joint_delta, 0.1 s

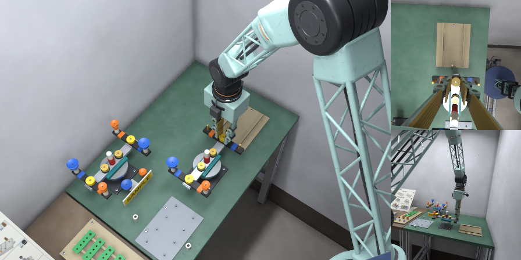R joints 20 31 120 0 29 -105, 628 -217 137, 0 0 -100, -100 9 0, 27. Torso joints 151. Base. Camera 240 432 1312, 34 -43 -84, -80 -60 -1

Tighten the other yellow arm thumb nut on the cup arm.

R501500500502500698489 B500500500
